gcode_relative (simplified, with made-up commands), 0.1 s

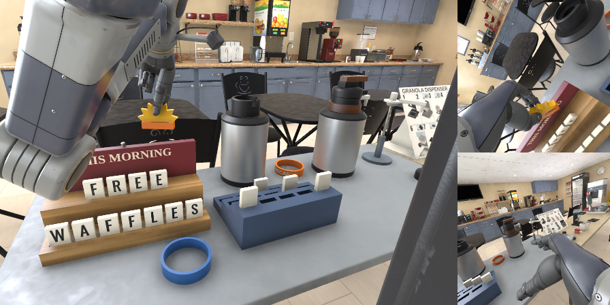R 299 -304 1049, 52 62 -58, 85 -45 28, 96, tips 15 -12 123, 21 106 124, 4 106 125, -13 107 122, -28 104 102. L 419 356 1031, -11 23 -97, -96 -26 5, 8, tips 16 -33 124, 25 -55 126, 7 -57 125, -10 -42 56, -22 -42 51. Base. Camera -141 107 1173, 91 14 -39, 16 -99 2

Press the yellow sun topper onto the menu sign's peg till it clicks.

T2 G91 G1 X-4.5 Y21.9 Z0.7 A0.1 B0.3 C3.1 S0.0
